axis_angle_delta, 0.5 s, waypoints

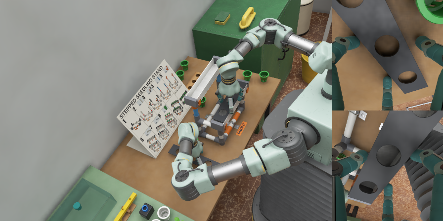R 421 48 203, 0 0 -100, -98 -20 0, 77, tips 0 -44 149, 41 25 148, -41 25 148. L 442 307 16, 0 0 -100, 20 -98 0, 96, tips 0 57 147, 49 -28 147, -48 -28 147. Base. Camera -194 786 1329, 56 -36 -75, -70 -68 -20

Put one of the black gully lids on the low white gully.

right position: -0.1 0.0 -0.5; gripper: 8.5; thumb: 0.0 -0.5 -0.1; index: 0.4 0.3 -0.1; middle: -0.5 0.3 -0.1
left position: 0.0 0.0 0.0; gripper: 9.6; thumb: 0.0 0.1 0.0; index: 0.0 0.0 0.0; middle: -0.1 0.0 0.0
base: 0.0 0.0 0.0
